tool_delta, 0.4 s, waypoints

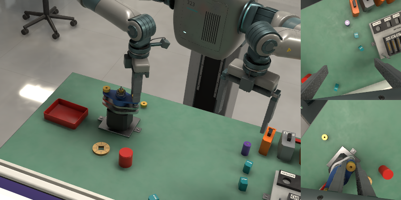R 20 900 1165, -1 100 0, 19 0 -98, 24. L 319 786 945, -1 100 0, 83 0 -56, 128. Camera 1051, 5 62 79, 100 -8 0

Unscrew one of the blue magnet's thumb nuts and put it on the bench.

R502501500500501380476 L500500500500500500500
